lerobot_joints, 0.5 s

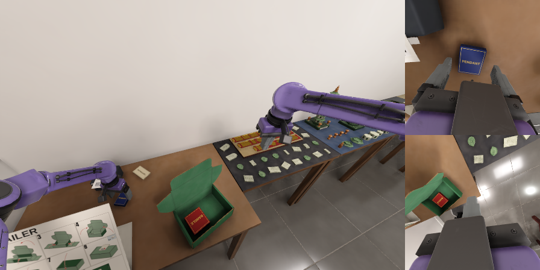R joints 145 44 41 98 -33 -89 60, 533 -260 382, 14 1 -99, 3 -100 0, 0. L joints 100 43 34 72 -47 -56 19, 549 394 45, -1 0 -100, -17 -99 0, 87. Torso joints 837. Base. Camera 137 -4 764, 78 -4 -63, -5 -100 0
{"right_j1.pos": 144.9, "right_j2.pos": 43.8, "right_j3.pos": 40.9, "right_j4.pos": 98.4, "right_j5.pos": -33.1, "right_j6.pos": -88.7, "right_j7.pos": 60.2, "right_grip.pos": 0, "left_j1.pos": 100.3, "left_j2.pos": 43.2, "left_j3.pos": 34.1, "left_j4.pos": 72.4, "left_j5.pos": -46.6, "left_j6.pos": -56.1, "left_j7.pos": 19.1, "left_grip.pos": 93, "t1.pos": 837.2, "forward.pos": 0.0, "left.pos": 0.0, "turn_left.pos": 0.0}

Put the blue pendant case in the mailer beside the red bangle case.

{"right_j1.pos": 144.9, "right_j2.pos": 43.8, "right_j3.pos": 40.9, "right_j4.pos": 98.4, "right_j5.pos": -33.0, "right_j6.pos": -88.7, "right_j7.pos": 60.2, "right_grip.pos": 0, "left_j1.pos": 98.8, "left_j2.pos": 42.7, "left_j3.pos": 34.6, "left_j4.pos": 70.9, "left_j5.pos": -46.5, "left_j6.pos": -55.5, "left_j7.pos": 18.3, "left_grip.pos": 93, "t1.pos": 837.2, "forward.pos": 0.0, "left.pos": 0.0, "turn_left.pos": 0.0}
